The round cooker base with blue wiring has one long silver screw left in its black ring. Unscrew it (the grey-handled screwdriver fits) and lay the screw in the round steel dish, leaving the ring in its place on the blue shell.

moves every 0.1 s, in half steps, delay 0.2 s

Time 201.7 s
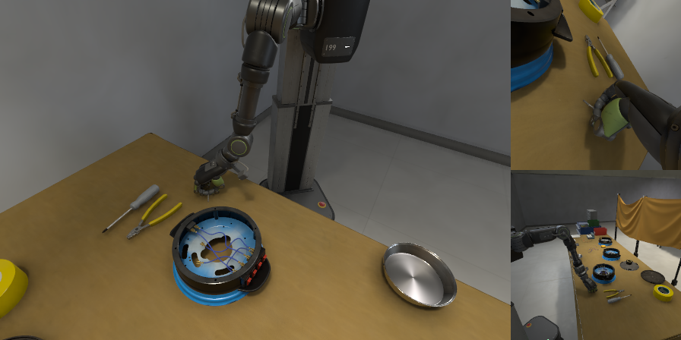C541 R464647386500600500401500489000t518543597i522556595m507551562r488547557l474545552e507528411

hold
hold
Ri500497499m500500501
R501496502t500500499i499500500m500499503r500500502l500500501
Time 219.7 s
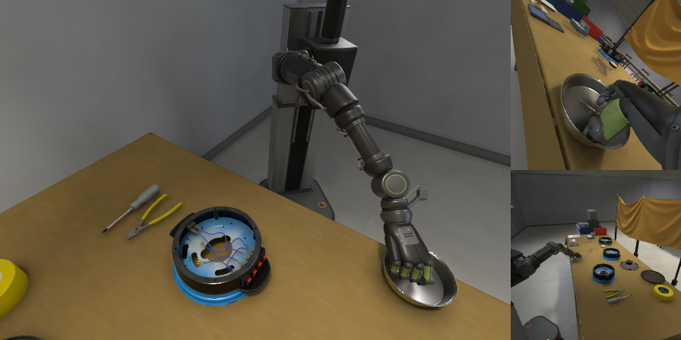C541 R592642320514597481508480402020t519525596i520572598m507550571r488547563l474544558e545566411

Rt499501500
Rt499501501
hold
R500504500
Rt500499501
R500496500
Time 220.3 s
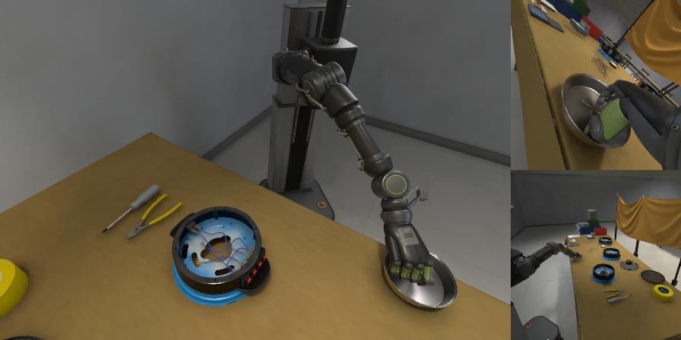C541 R592642320514597481508479402017t518527596i520572598m507550571r488547563l474544558e545566411

R500484500
R500464500
R500440500
R499420506497500499500t500502501
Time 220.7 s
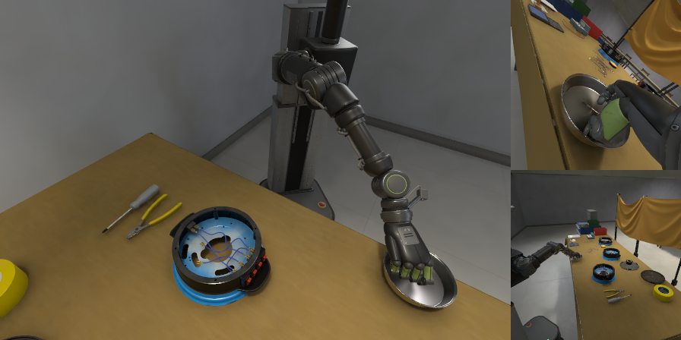C541 R592641320514597481508480402018t518527597i520572598m507550571r488547563l474544558e545565411

R495406518494500499500t500502500
R490404533490500499500t500502500
R482412550483500499500
R475426558480500498500
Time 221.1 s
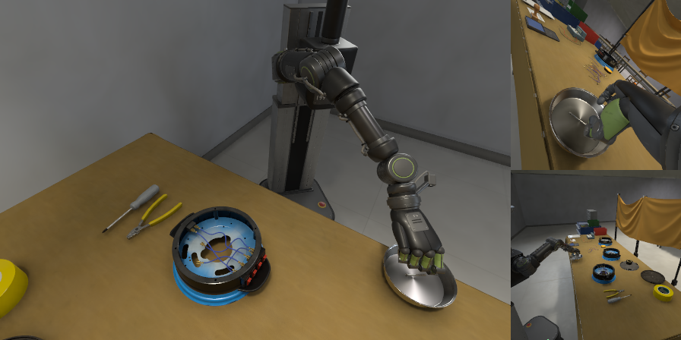C541 R591627321514597479508477403017t518528598i520572598m507550571r488547563l474544558e542555413

R473438558483500499500
R477450550485500498500
R482460540487500499500
R489470531490500499500
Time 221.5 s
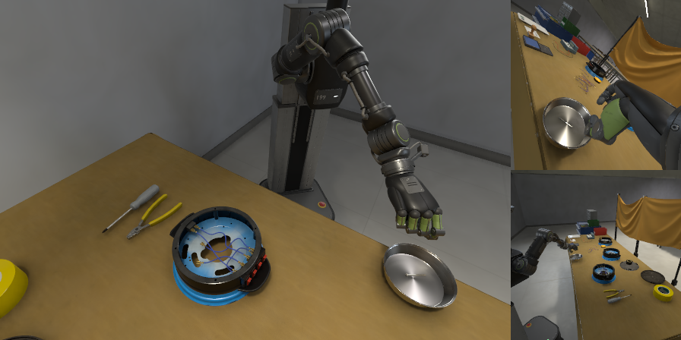C541 R587612330515593467507466406016t518528597i520572598m507550571r488547563l474544558e542536424

hold
hold
hold
hold
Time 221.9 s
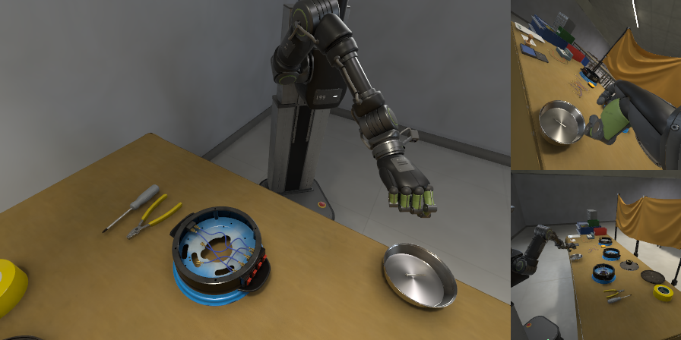C541 R585605336515591460507459409016t518529597i520572598m507550571r488547563l474544558e536530428

R501498502
hold
hold
hold
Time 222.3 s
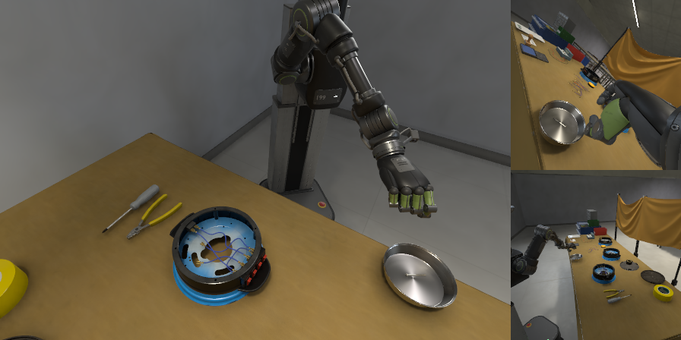C541 R585606336515591461507459409016t518529597i520572598m507550571r488547563l474544558e536531428

hold
hold
hold
hold
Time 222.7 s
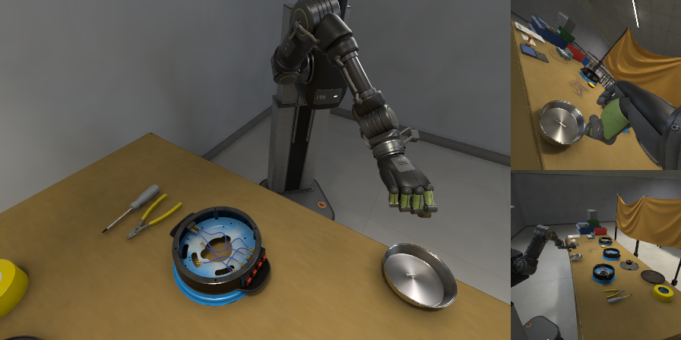C541 R585606336515591461507459409016t518529597i520572598m507550571r488547563l474544558e536531428

hold
hold
hold
hold
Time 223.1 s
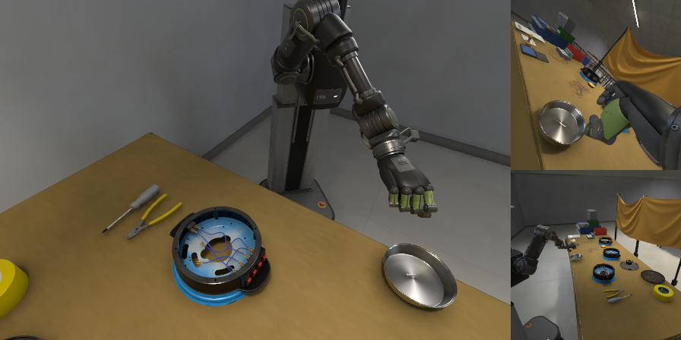C541 R585606336515591461507459409016t518529597i520572598m507550571r488547563l474544558e536531428

done
